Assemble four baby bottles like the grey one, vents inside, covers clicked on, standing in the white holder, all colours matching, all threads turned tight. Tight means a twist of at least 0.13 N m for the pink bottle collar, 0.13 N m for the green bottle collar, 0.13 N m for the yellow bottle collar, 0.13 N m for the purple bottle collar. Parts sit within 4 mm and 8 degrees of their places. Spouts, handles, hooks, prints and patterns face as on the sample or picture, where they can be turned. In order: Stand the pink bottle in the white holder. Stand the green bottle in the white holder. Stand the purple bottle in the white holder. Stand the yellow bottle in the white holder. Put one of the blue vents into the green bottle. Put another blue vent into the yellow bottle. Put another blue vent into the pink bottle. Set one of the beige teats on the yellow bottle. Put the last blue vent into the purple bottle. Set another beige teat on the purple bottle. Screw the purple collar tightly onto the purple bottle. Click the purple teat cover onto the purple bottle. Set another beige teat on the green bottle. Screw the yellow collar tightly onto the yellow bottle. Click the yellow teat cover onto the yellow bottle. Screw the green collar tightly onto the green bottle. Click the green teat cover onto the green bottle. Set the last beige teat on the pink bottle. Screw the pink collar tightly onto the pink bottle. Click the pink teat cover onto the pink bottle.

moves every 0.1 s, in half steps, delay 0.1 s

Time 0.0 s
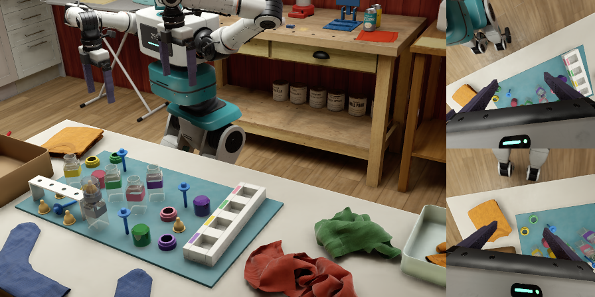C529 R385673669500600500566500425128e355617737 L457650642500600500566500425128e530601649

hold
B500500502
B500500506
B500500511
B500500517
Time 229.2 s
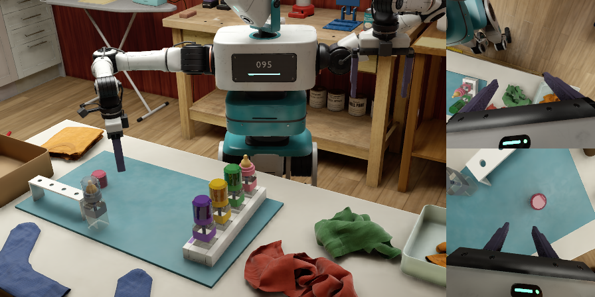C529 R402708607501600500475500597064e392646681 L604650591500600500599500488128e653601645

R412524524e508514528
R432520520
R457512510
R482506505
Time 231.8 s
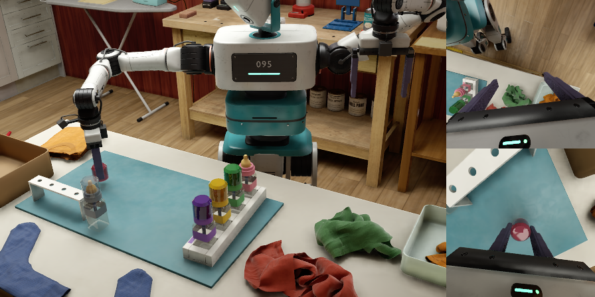C529 R389715610500600499471501596049e393648686 L604650591500600500599500488128e653600645

R588452476503482500500e492486461
R593460473501482498500
R597466474500482497500
R599468472500482497500
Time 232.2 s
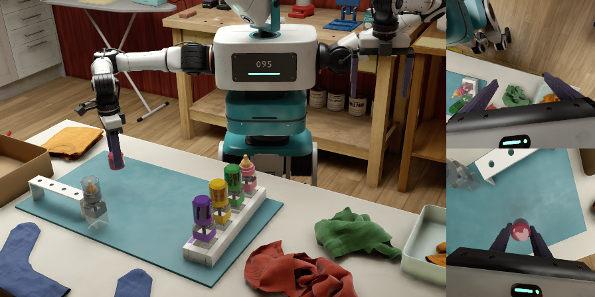C529 R410702604499600500457500590049e391643675 L604650591500600500599500488128e653600645

R599468472501484498500
R599466472501484498500
R599466472500482497500
R597466471498482499500
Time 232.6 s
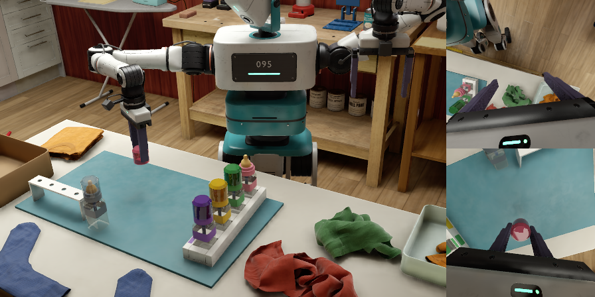C529 R431695598499600501446499584049e392634658 L604650591500600500599500488128e653600645

R597466471498484499500e524450415
R599468472500484497500e533444417
R599468472500482497500e540448418
R596468472500482497500
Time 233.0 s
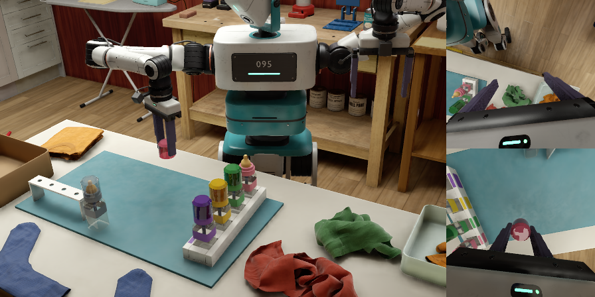C529 R450689593499600500436499577049e396625644 L604650591500600500599500488128e653600645

R597470471498482499500
R600474471498482499500
R602478472500484500500
R602486472501484498500
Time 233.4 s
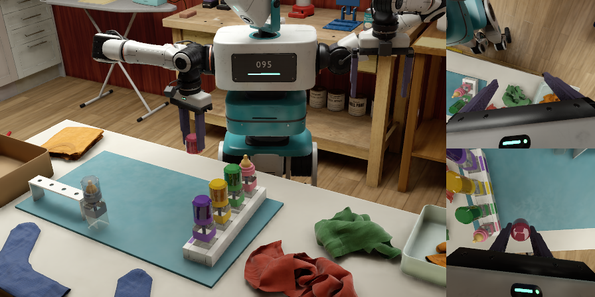C529 R472682587499600500426500568049e408616626 L604650591500600500599500488128e653600645

R600494471500482497500e578476435
R600498471498482499500
R596502472498484499500
R578504478498486499500
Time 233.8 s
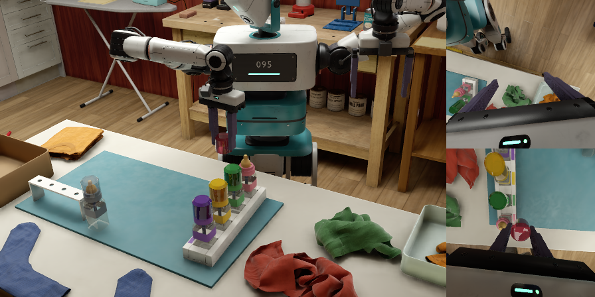C529 R497680580499600501417499556049e431610607 L604650591500600500599500488128e653600645

R556504482498490499500
R529500491
hold
hold
